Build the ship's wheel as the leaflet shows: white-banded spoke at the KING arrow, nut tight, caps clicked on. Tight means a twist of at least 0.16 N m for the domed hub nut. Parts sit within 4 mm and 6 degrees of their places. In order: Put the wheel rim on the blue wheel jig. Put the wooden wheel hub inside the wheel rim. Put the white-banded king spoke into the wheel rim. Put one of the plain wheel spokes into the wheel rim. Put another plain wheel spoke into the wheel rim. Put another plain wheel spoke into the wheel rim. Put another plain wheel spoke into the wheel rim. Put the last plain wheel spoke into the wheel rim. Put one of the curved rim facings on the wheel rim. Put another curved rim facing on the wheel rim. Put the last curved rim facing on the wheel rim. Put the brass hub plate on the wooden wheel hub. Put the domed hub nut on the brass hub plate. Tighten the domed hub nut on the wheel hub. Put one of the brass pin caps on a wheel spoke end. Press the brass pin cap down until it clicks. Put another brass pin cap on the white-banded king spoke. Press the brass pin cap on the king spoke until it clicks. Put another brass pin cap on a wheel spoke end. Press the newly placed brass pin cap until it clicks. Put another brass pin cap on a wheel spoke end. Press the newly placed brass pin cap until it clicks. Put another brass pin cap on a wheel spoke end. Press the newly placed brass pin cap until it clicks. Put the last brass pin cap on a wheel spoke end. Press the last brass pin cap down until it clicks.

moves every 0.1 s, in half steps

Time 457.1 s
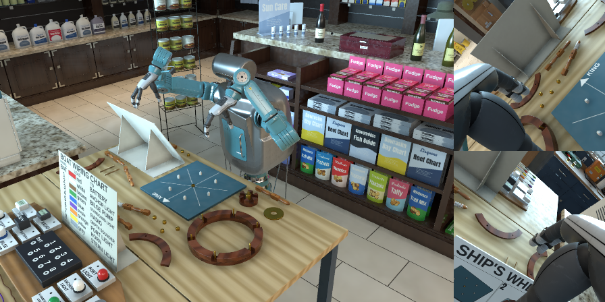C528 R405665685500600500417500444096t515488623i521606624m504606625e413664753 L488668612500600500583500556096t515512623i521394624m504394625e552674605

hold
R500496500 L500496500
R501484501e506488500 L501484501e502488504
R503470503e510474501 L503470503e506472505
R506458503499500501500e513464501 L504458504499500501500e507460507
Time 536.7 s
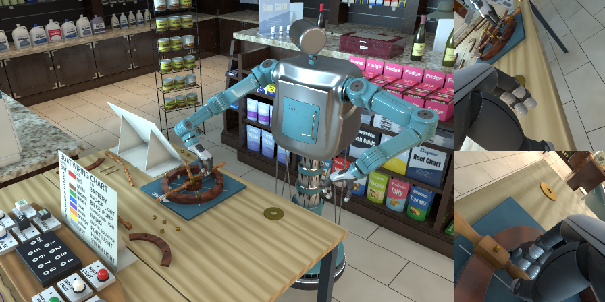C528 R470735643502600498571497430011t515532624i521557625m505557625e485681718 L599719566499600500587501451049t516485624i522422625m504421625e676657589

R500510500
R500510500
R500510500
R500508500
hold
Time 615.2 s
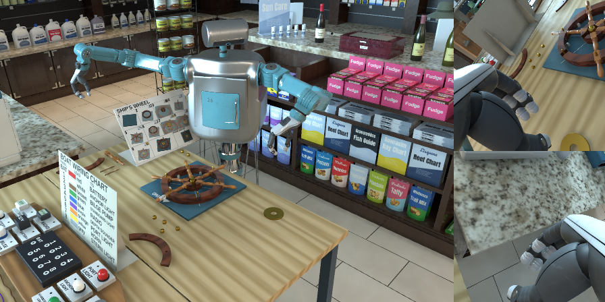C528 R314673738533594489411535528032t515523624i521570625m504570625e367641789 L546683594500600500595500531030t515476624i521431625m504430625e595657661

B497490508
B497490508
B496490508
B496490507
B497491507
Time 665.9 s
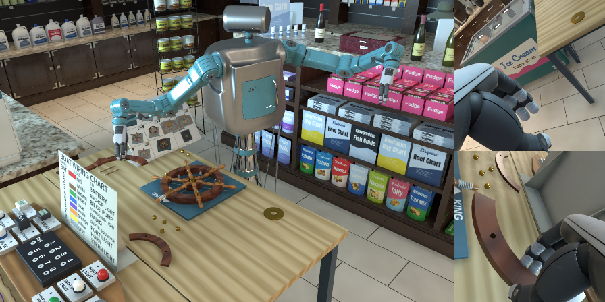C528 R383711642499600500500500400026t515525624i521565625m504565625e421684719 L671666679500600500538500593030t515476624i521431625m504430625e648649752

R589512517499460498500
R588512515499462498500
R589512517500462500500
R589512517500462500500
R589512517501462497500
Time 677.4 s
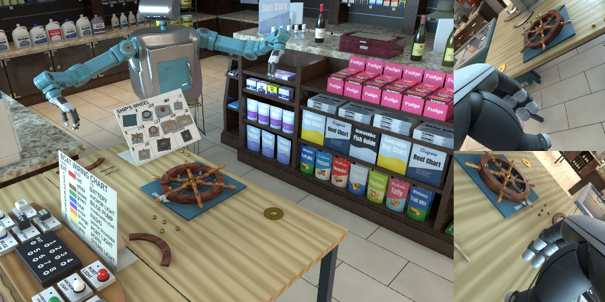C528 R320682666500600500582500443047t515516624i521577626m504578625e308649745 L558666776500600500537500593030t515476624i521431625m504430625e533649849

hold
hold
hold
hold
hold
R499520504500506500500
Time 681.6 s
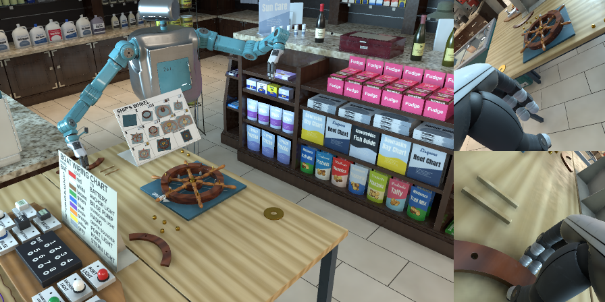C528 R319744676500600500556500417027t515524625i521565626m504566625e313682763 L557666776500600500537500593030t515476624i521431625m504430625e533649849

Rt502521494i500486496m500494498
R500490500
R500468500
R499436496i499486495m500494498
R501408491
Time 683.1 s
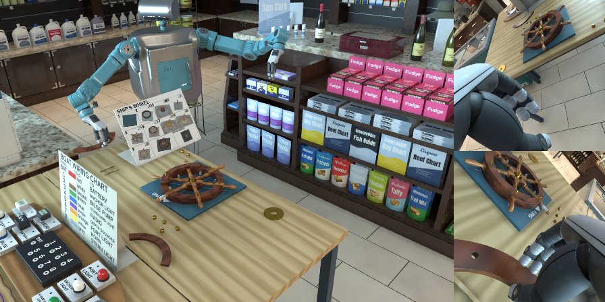C528 R351706666500600499579500439025t515525624i522564626m504565625e318669746 L557666776500600500537500593030t515476624i521431625m504430625e533649849

R600442515501470497500
R598442515501470497500
R598442515500468500500
R598442515500468500500t506520495
R598444515501470497500
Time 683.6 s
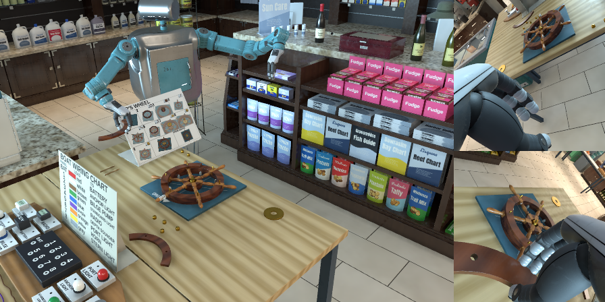C528 R380689670499600500594500467025t515525624i522564625m504565625e331666736 L557666776500600500537500593030t515476624i521431625m504430625e533649849

R598444515501470497500
R598442515500468500500
R598442515500468500500
R601442516499470498500t501520495
R598442515499470498500
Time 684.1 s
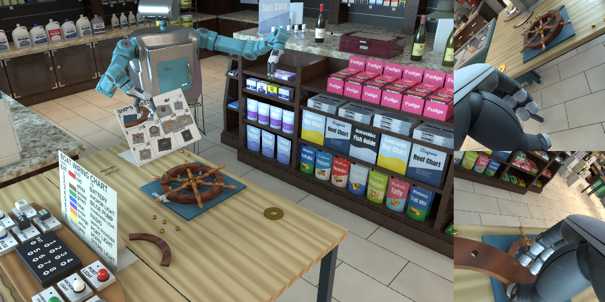C528 R406674674500600500600500495025t517525625i522564625m504565625e351657727 L557666776500600500537500593030t515476624i521431625m504430625e533649849

R596442520500470500500
R593444530500470500500
R576454548500474500500
R544470567500484500500
R515484569500492500500e480522505
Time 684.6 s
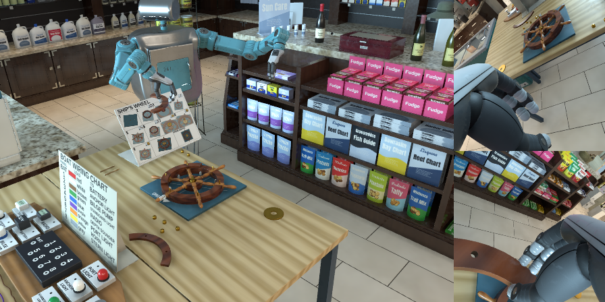C528 R427661685500600500598500519025t516525625i522564625m504565625e367649724 L557666776500600500537500593030t515476624i521431625m504430625e533649849

R497494554e467518503
R494500532e475512502
R498502513
hold
hold
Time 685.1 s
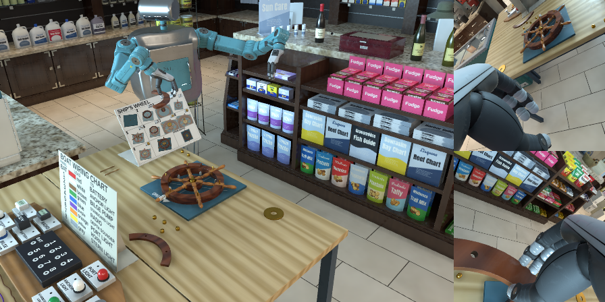C528 R427660693500600500598500520025t516525625i522564625m504565625e362652725 L557666776500600500537500593030t515476624i521431625m504430625e533649849

hold
hold
B503505496
B508513488
B514522479
B519530472
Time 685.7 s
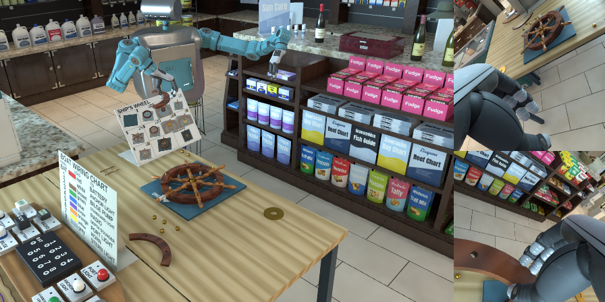C528 R427660692500600500598500517025t516525625i522564625m504565625e364652726 L559666773501600500539500592030t515476624i521431625m504430625e539649845

B524537465
B528543459
B532549455
B534552451
B536554449
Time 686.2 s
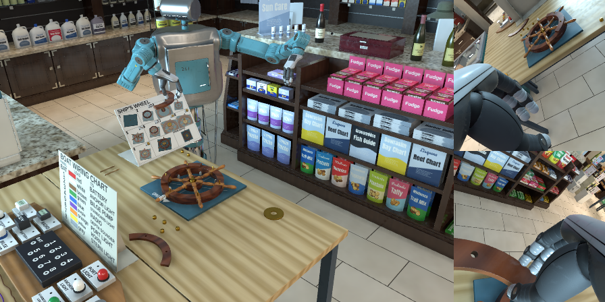C528 R433660689500600500600500500025t516525625i522564625m504565625e376652733 L578666745500600500554500584030t515476624i521431625m504430625e568649822

B536554448
B536554449
B535552450
B532548454
Rt501520494m501495498 B528543459
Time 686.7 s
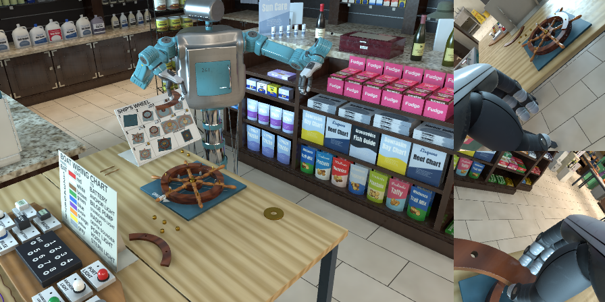C528 R439660684500600500598500481025t516525625i522564625m504565625e392652738 L592666711500600500569500572030t515476624i521431625m504430625e597649788

B524537464
B520530471
B514523479
B509515487
B504506494
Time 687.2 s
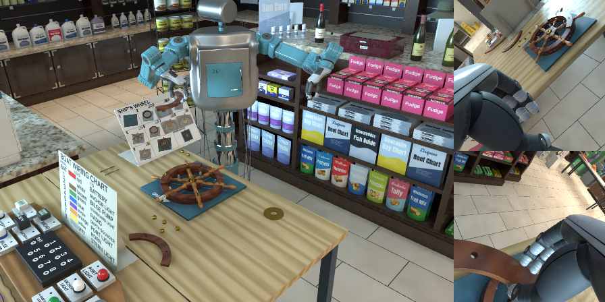C528 R442660680500600500596500471025t516525625i522564625m505565625e400652739 L596667693500600500576500565030t515476624i521431625m504430625e609649769

B505502495
B513504489
B524508480
B534512471
B542514464
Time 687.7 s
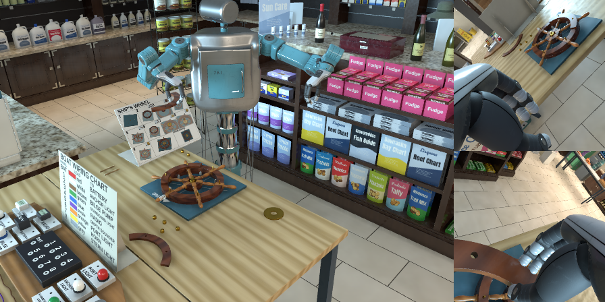C528 R438660676500600500594500467025t516525625i522564625m505565625e399652736 L593666681500600500579500561030t515476624i521431625m504430625e610649752

B549516459
B555518454
B559519450
B562519447
B563519447
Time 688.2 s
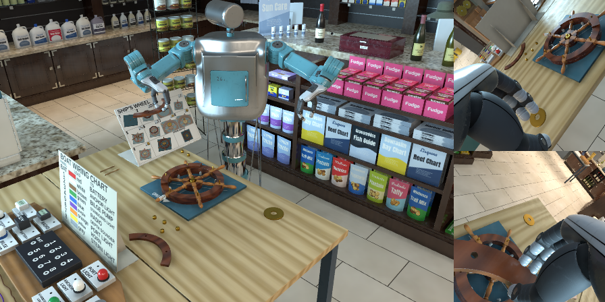C528 R423660656500600500586500449025t516525625i522564625m505565625e396652723 L576666631500600500589500545030t515476624i521431625m504430625e606649701

B563519447
B560519449
B556518452
B551516457
B545514462
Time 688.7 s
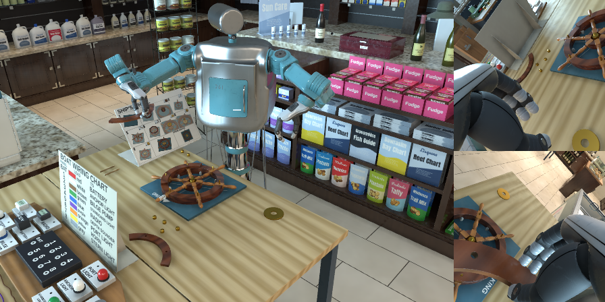C528 R404660639500600500575500434025t516525625i522564625m505565625e391652711 L549666586500600500596500527030t515476624i521431625m504430625e593649649

B537512468
B528509476
B518506484
B508503493
hold
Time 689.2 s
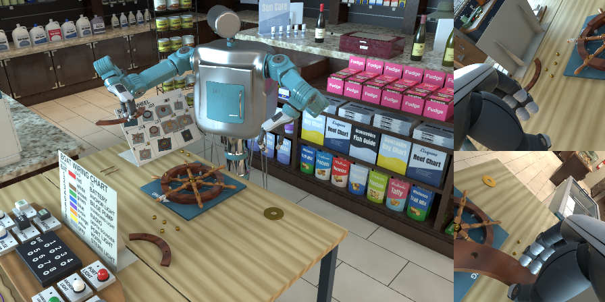C528 R395660634500600500569500428025t516525625i522564625m505565625e387652706 L535667568500600500598500519030t515476624i521431625m504430625e584649628

hold
hold
hold
R511514490500506500500
R527528482500514500500
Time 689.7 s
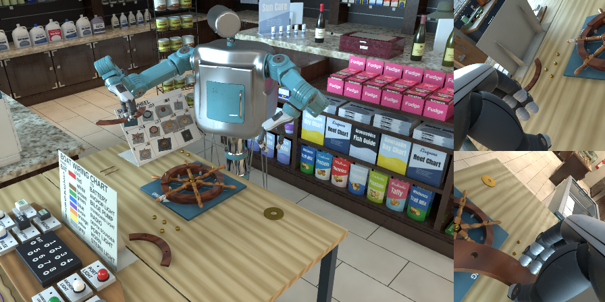C528 R396661634500600500568500427025t516525625i522564625m505565625e388653706 L535666569500600500598500519030t515476624i521431625m504430625e584649629

R544548472500524500500
R554560464500532500500t503520495i498486496
R561568459500534500500
R563570460500536500500
R564570458498536500500
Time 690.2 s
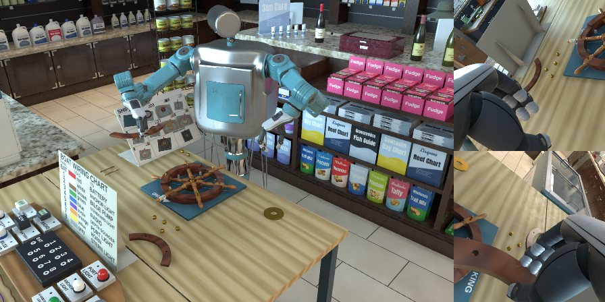C528 R410677624500600501546501411025t517525625i520565626m505565625e394664705 L535666569500600500598500519030t515476624i521431625m504430625e584649629

R564570458498536500500
R564570458500536502500
R563570460500536502500
R561570459500536500500
R562570457500536500500t501520494
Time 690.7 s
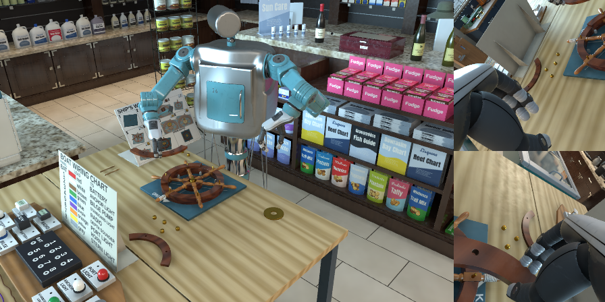C528 R427695613500600501514501401025t517525625i520565626m505565625e406675701 L536666569500600500598500519030t515476624i521431625m504430625e584649629

R564570458498536501500
R564572458498536501500
R561572459500536500500
R559574461500534500500
R547572468500526502500
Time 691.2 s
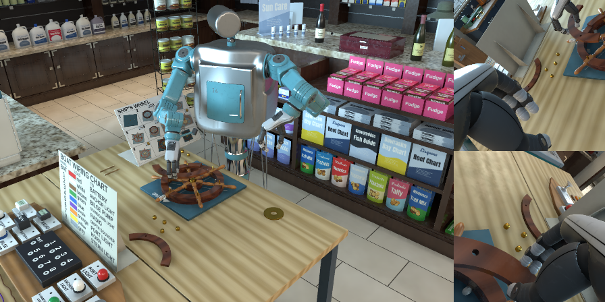C528 R443714602501600500482500402025t517526625i520565626m505565625e424680694 L536666569500600500598500519030t515476624i521431625m504430625e584649629

R534566477500518502500e543502486
R515552489500510502500t500520494e518498492
R503536497e502498499
R498518500e498498501
hold
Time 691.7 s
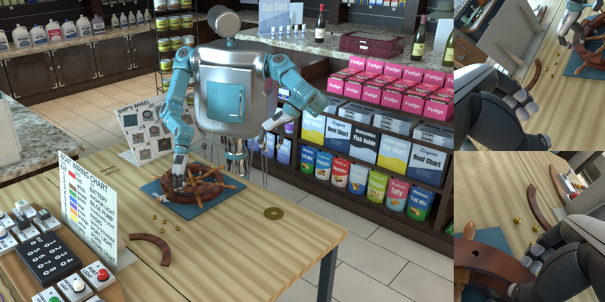C528 R448726599500600500473500404025t516526625i520565626m505565625e430680692 L535666569500600500598500519030t515476624i521431625m504430625e584649629

hold
hold
R500502502499500498500
R500508502499498496500
R500510500499498496500
R500512500499498498500
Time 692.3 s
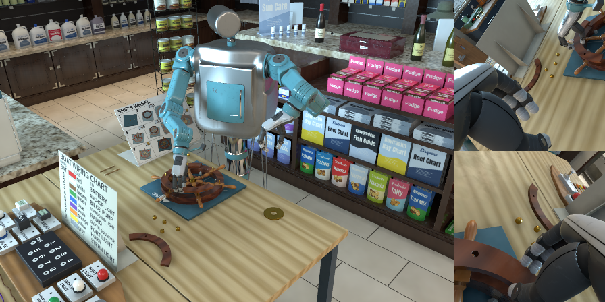C528 R448728599502600499474500403025t516526625i520565626m505565625e429681693 L535666569500600500598500519030t515476624i521431625m504430625e584649629

R500512502
R500512502
R500512500
R502512500
R500510500
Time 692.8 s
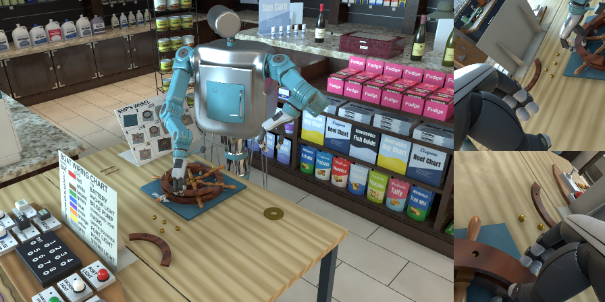C528 R448731599502600499475499403025t516526625i520565626m505565625e430682693 L535666569500600500598500519030t515476624i521431625m504430625e584649629

R500510500
R500510500
R500512500
R500508500
hold
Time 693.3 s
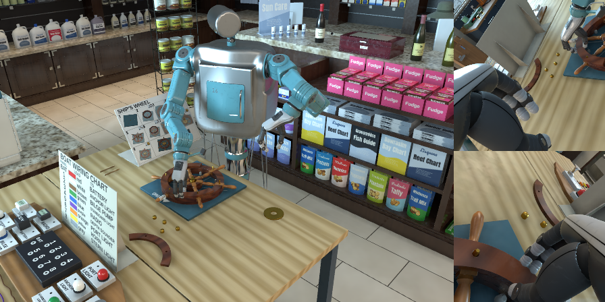C528 R448733599502600499475499403025t515526624i520565626m505565625e431682693 L536666569500600500598500519030t515476624i521431625m504430625e584649629

hold
Rt500514496i500489496m500495498
Rt500505499i500496499m500498499
Rt500499500i500501500m500501500
Ri500502500m500502500
Rt500499500i500502500m500502500
Rt500498500i500502500m500503500
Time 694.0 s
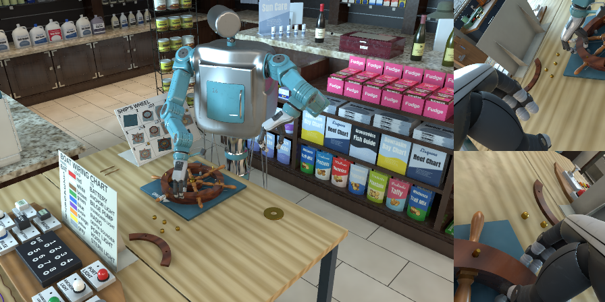C528 R448733599502600499475499403030t515523625i521567626m504568625e431682693 L536666569500600500598500519030t515476624i521431625m504430625e584649629

Rt500495500i500506500m500505500
Rt500491500i500511500m500509500
Rt500494500i500509500
Ri500504499
hold
hold
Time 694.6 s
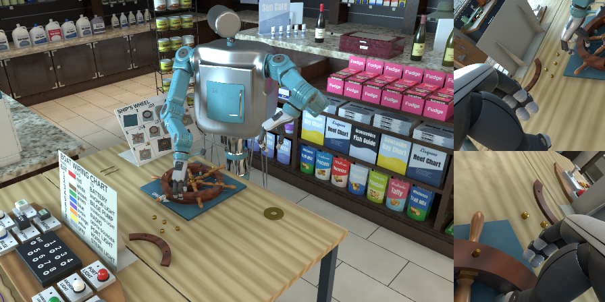C528 R448733599502600499475499403047t515516625i521577625m504577625e431682693 L536666569500600500598500519030t515476624i521431625m504430625e584649629

Rt500501500
hold
R500494500
R500474500
R498452501500496500500
R490424508500482500500
R482404516500468500500
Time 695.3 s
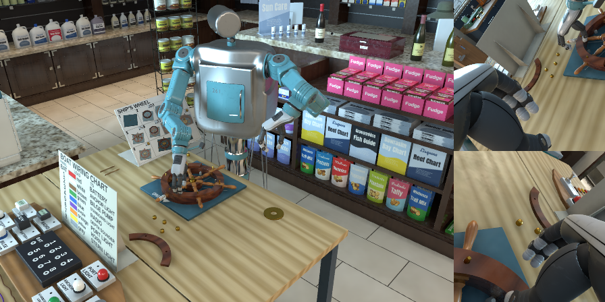C528 R447724600502600498480499402046t515517625i521577625m504577625e427681694 L536666569500600500598500519030t515476624i521431625m504430625e584649629

R473396524500456500500
R468396529502446500500e424460506
R465396533502440500500
R465394533502438500500
R465396533502436500500
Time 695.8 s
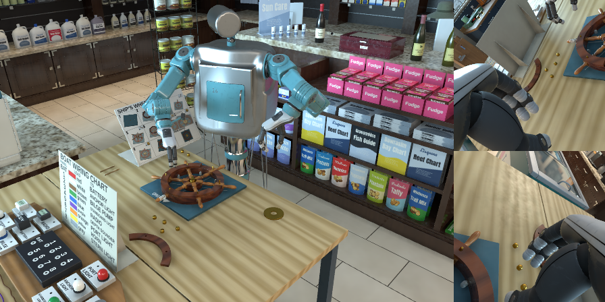C528 R439696607501600499527499404046t515517625i521577625m504577625e409671695 L535666569500600500598500519030t515476624i521431625m504430625e584649629

R465396533502438500500
R465394533500438500500
R465396533500438500500
R468404531502442500500
R473416526502450500500
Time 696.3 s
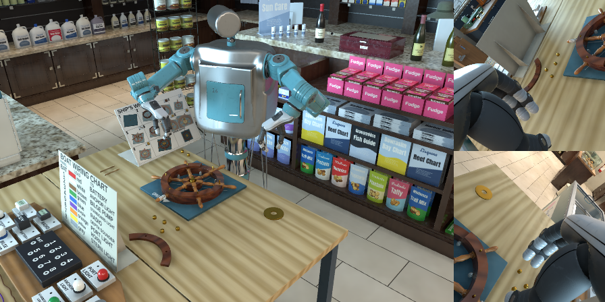C528 R430670616500600500574500432046t515517625i521577625m504577625e401655692 L535666569500600500598500519030t515476624i521431625m504430625e584649629

R481436518500464498500
R487460511500476498500
R492480506502488500500
hold
hold
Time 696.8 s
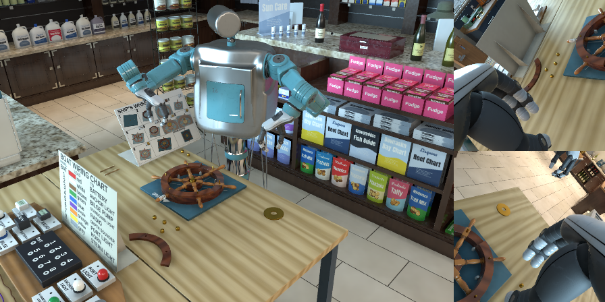C528 R427660619500600500585500448046t515517625i521577625m504577625e401647690 L536666569500600500598500519030t515476624i521431625m504430625e584649629

R500502500500500500500
R500500500
R500500500 B499500498
B499500492
B500501483
B501503473
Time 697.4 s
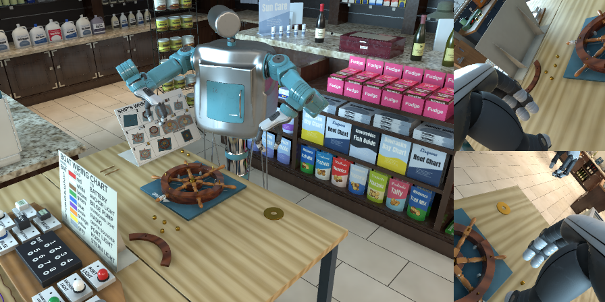C528 R425660621500600500585500447046t515517625i521577625m504577625e400647692 L533666569500600500598500518030t515476624i521431625m504430625e582649627

B501504464
B501504456
B501504448
B501505441
B501506436
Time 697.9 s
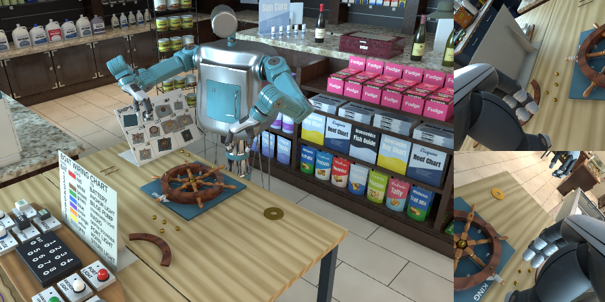C528 R407660636501600500573500432046t515517625i521577625m504577625e397647710 L504666565500600500600500499030t515476624i521431625m504430625e564649613

B501506431
B501506427
B501506423
B501507421
B501507420
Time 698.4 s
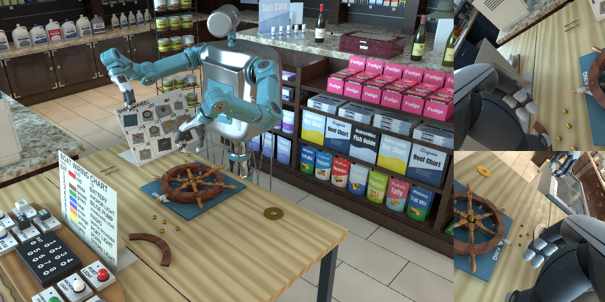C528 R387660666501600500551500414046t515517625i521577625m504577625e398647740 L459666570500600500595500470030t515476624i521431625m504430625e531649600

B501507421
B502507422
B502507424
B501506427
B501506432
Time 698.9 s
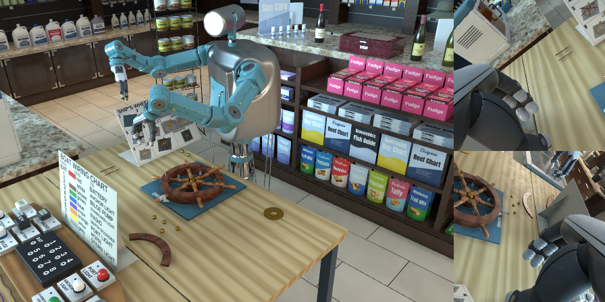C528 R376660701501600500523500403046t515517625i521577625m504577625e409647769 L417666588500600500582500443030t515476624i521431625m504430625e494649596

B501505438
B501505444
B501504450
B500504458
B500503467
